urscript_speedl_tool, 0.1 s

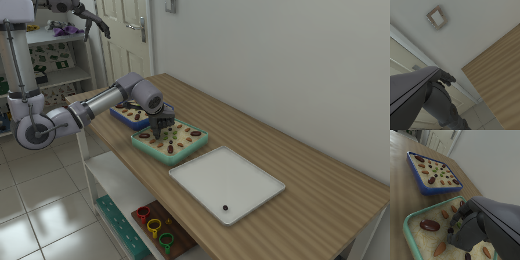R -127 564 924, 0 100 0, 26 0 97, 8, tips 15 30 124, 22 62 126, 5 43 73, -11 40 65, -27 38 58. L -486 363 1507, 0 100 0, -80 0 -60, 96, tips 15 12 123, 26 -105 124, 5 -106 125, -16 -106 122, -40 -102 103. Base. Camera 613, 0 51 86, 100 -1 0

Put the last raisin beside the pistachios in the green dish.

speedl(in_tool([0.000, 0.000, -0.035, 0.00, 0.00, 0.00]), a=5) # right
rq_move(235) # right
set_thumb([0.000, 0.000, 0.000]) # right
set_index([0.000, 0.000, 0.000]) # right
set_middle([0.000, 0.000, 0.000]) # right
set_ring([0.000, 0.000, 0.000]) # right
set_little([0.000, 0.000, 0.000]) # right
speedl(in_tool([0.000, 0.000, 0.000, 0.00, 0.00, 0.00]), a=5) # left
rq_move(0) # left
set_thumb([0.000, 0.000, 0.000]) # left
set_index([0.000, 0.000, 0.000]) # left
set_middle([0.000, 0.000, 0.000]) # left
set_ring([0.000, 0.000, 0.000]) # left
set_little([0.000, 0.000, 0.000]) # left
set_base([0.000, 0.000, 0.00])
